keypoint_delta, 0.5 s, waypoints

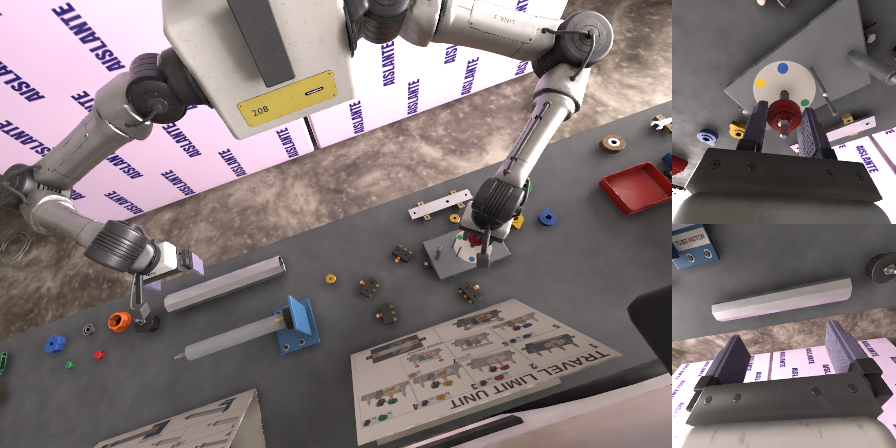R -477 628 215, 0 100 0, -96 0 -29, 94. L 214 765 317, 0 100 0, -89 0 45, 39. Base. Camera 851, -16 89 44, 98 18 0

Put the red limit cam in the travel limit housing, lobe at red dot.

L500531500487501507514501494 B500500500
